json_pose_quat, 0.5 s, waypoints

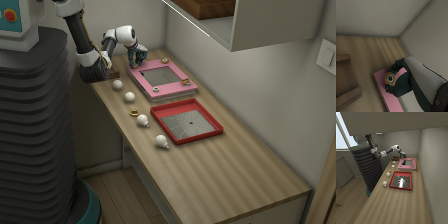R 422 -358 57, 0 0 -100, 94 -33 0, 35, tips 15 22 124, 24 71 125, 6 71 125, -10 43 55, -22 42 50. Base. Camera -1412 -765 1033, 83 10 -55, 16 -98 6
{"arm": {"position": [0.422, -0.358, 0.057], "rotation": [0.002, 0.816, 0.577, -0.001], "gripper": 0.035, "thumb": [0.015, 0.022, 0.124], "index": [0.024, 0.071, 0.125], "middle": [0.006, 0.071, 0.125], "ring": [-0.010, 0.043, 0.055], "little": [-0.022, 0.042, 0.050]}, "base": [0.000, 0.000, 0.000]}

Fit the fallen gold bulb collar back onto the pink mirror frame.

{"arm": {"position": [0.422, -0.358, 0.056], "rotation": [-0.003, 0.816, 0.578, -0.002], "gripper": 0.059, "thumb": [0.015, 0.005, 0.124], "index": [0.024, 0.089, 0.125], "middle": [0.006, 0.089, 0.125], "ring": [-0.010, 0.041, 0.059], "little": [-0.022, 0.040, 0.054]}}
